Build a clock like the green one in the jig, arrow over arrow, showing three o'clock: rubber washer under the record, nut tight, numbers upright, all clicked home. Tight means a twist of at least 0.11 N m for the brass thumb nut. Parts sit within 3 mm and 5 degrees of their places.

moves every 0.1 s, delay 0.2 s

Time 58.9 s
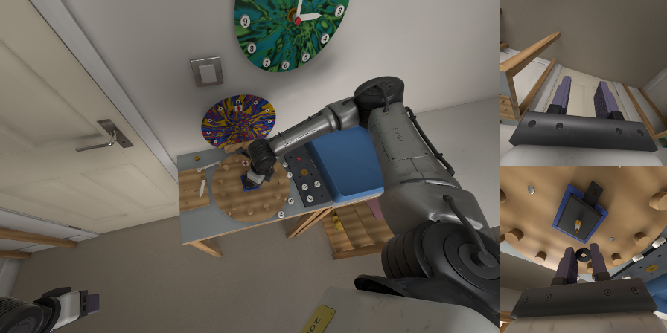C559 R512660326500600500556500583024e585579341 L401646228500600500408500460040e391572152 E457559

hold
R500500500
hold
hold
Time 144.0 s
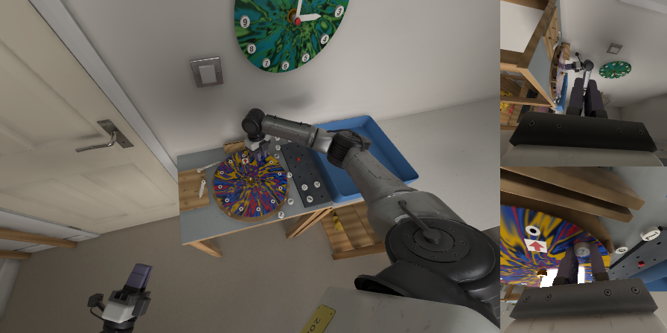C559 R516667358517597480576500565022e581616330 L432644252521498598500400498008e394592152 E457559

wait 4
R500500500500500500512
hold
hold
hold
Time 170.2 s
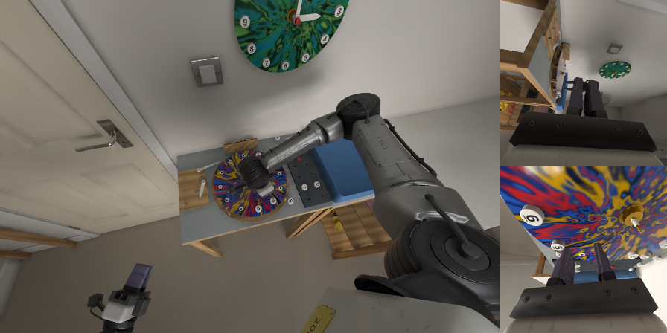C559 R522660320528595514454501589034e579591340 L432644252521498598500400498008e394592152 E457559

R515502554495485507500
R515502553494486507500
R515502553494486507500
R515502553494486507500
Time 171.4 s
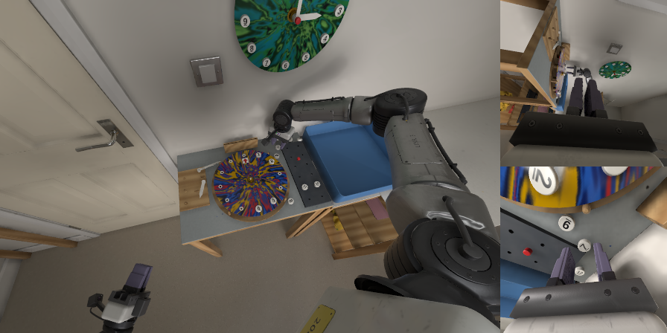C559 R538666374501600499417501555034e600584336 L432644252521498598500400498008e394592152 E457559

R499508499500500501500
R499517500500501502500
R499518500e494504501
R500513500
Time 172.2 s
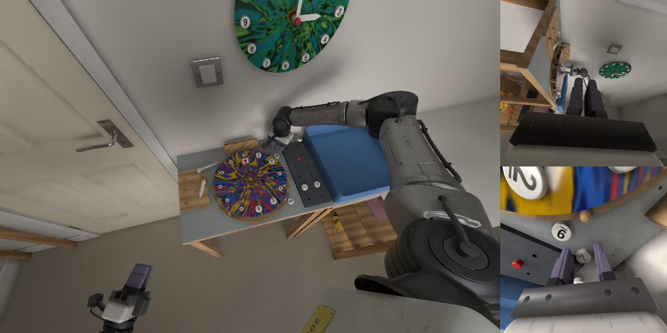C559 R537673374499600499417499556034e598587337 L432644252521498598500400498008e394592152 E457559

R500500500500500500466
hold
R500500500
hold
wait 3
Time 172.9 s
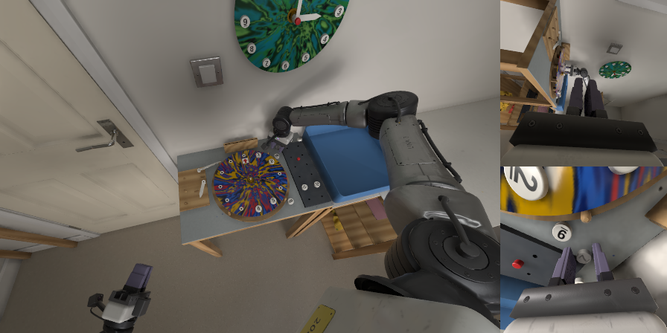C559 R537673374499600499417499556026e598587337 L432644252521498598500400498008e394592152 E457559

hold
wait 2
R500487500
R499474499500501500500
R496466493500507500500
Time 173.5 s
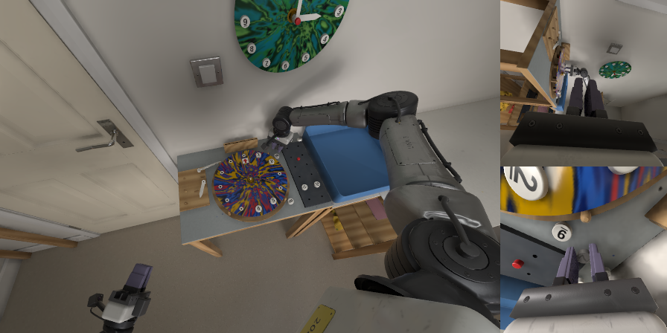C559 R537673374499600499417500556021e598587337 L432644252521498598500400498008e394592152 E457559

R492467485500514500500
R488477477500524500500
R485489473500533500500
R483497471499537500500
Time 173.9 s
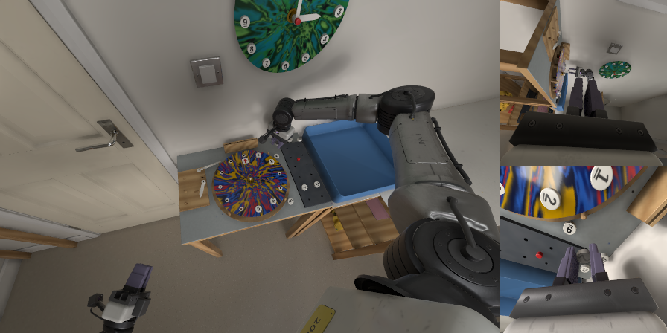C559 R535659370499600500426499567021e602582336 L432644252521498598500400498008e394592152 E457559

R483500469499537500500e495500502
R482501468500537500500e492500503
R482500468500538500500
R482500467499538500500
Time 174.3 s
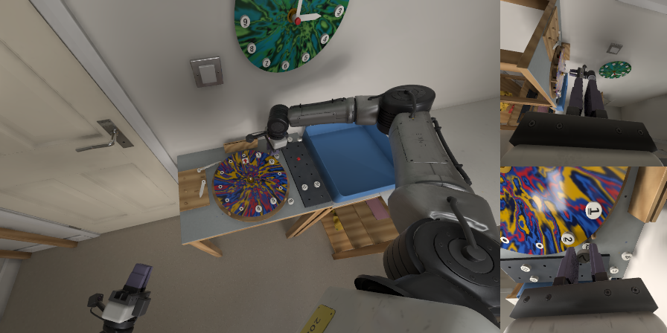C559 R528658357499600500470499595021e602582336 L432644252521498598500400498008e394592152 E457559

R483500468499538500500
R482500468500538500500
R482500468500537500500
R482500467500537500500e484506504
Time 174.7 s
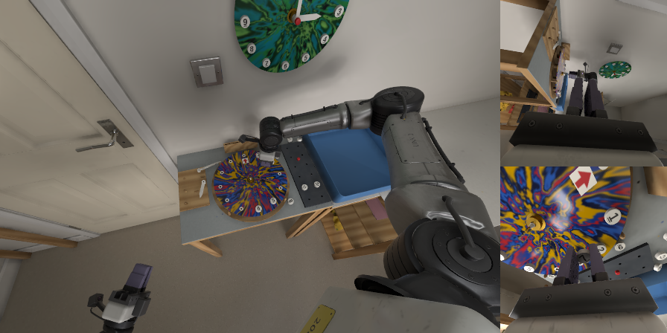C559 R520658344499600501525500597021e598584337 L432645252521498598500400498008e394592152 E457559

R483500468499538500500e483505504
R482500468499538500500
R482501468500538500500
R482501468500538501500
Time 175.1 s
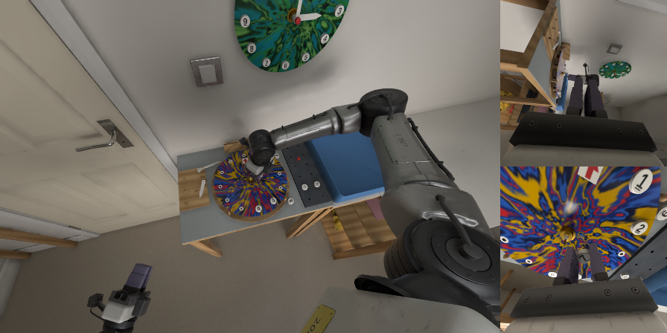C559 R513658330500600501572500570021e591586339 L432644252521498598500400498008e394592152 E457559

R483500468500537501500
R483500468500537500500
R482500468500537500500
R482500468499538500500e474515498
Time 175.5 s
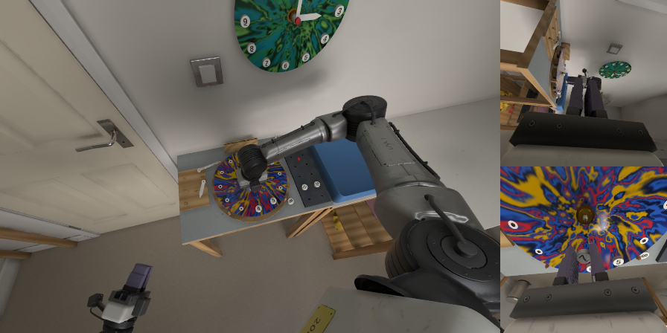C559 R505658316500600501597500523021e583592339 L432644252521498598500400498008e394592152 E457559

R484502470499536500500e474514497
R488508478500527500500
R492513486500516501500
R497510493500507501500
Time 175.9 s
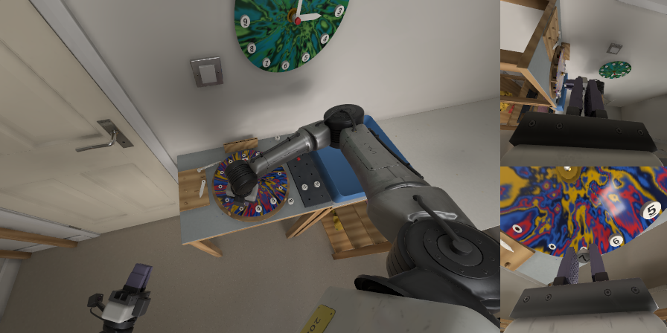C559 R498659303500600500596500471021e572598338 L432644252521498598500400498008e394592152 E457559

R499504498500502500500
hold
hold
hold
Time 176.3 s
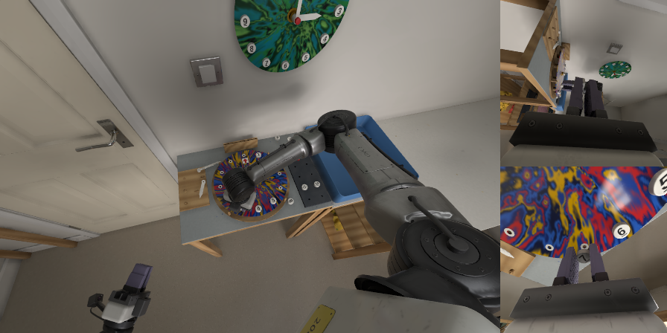C559 R497662301500600500592500462021e569602337 L432644252521498598500400498008e394592152 E457559

R501506500
R502512500501500500500
R501513500
R500511500
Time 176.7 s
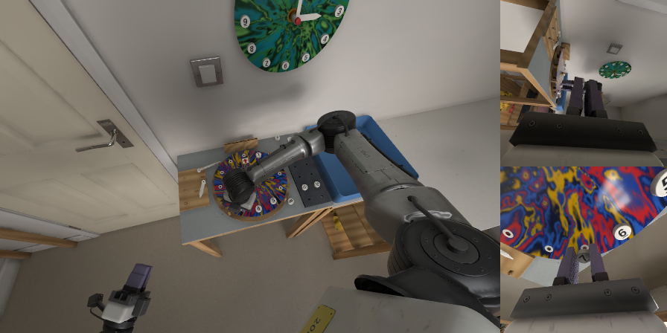C559 R497664301500600500592500462021e569603337 L432644252521498598500400498008e394592152 E457559

R500509500
R500508500
R500507500
R500506500
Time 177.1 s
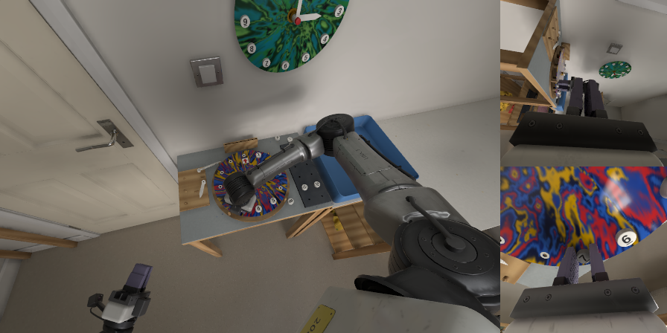C559 R497667301500600501592500462021e569605336 L432644252521498598500400498008e394592152 E457559

R500503500
R500499500
R500498500
hold
hold
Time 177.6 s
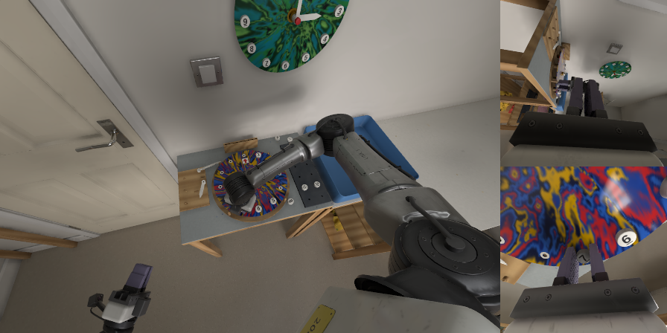C559 R497667301500600501592500462021e569605336 L432644252521498598500400498008e394592152 E457559

hold
R500499501500500500513
hold
hold
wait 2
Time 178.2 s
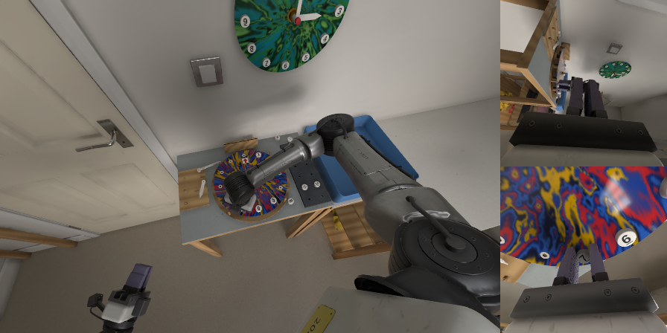C559 R497667301500600501592500462021e569605336 L432644252521498598500400498008e394592152 E457559

hold
R500498499
R501487501
R503475505500501500500e505484506
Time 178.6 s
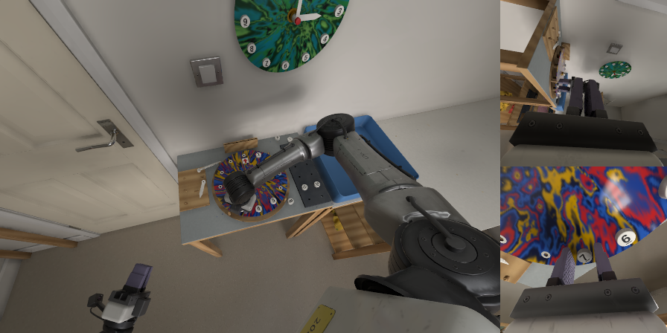C559 R497667301500600501592500462034e569605336 L432644252521498598500400498008e394592152 E457559

R512471520500505500500
R521476535500509500500
R529486545499511500500
R531495548499512500500
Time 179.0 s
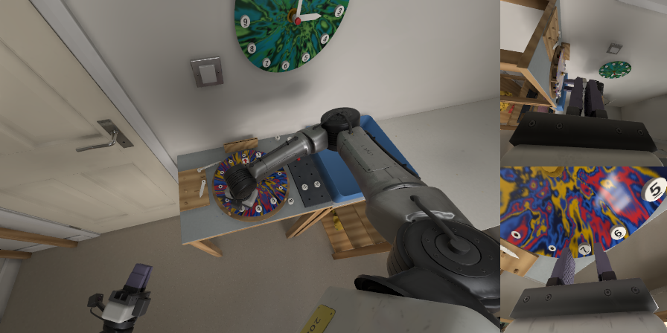C559 R499658304500600501591500459034e573599338 L432644252521498598500400498008e394592152 E457559

R531500549499512500500
R530501550500512500500e535484495
R531500551500512500500
R531500550500512500500
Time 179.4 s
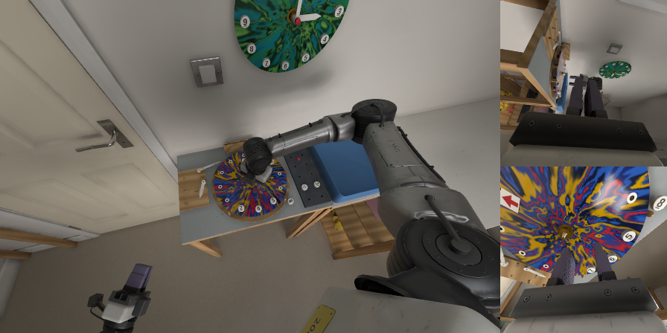C559 R512655324500600500583500444034e591592337 L432644252521498598500400498008e394592152 E457559

R531500549500512500500
R530502549500512500500
R529510547500512500500
R525519541500510500500
